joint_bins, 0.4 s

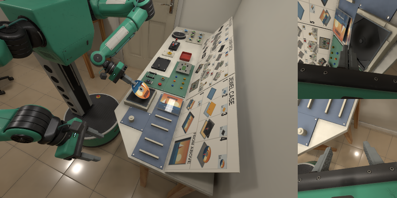R joints 67 85 -68 112 -92 55 0, 570 -448 959, 51 26 -82, 45 -89 0, 70. L joints 101 -3 -113 113 -135 98 39, 528 -80 939, 83 11 -55, -55 -9 -83, 0. Torso joints 591. Base. Camera 782 -559 1426, -21 63 -75, 93 36 5

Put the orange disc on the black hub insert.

128 128 128 128 128 128 128 162 125 129 123 126 123 127 130 0 128 128 128 128
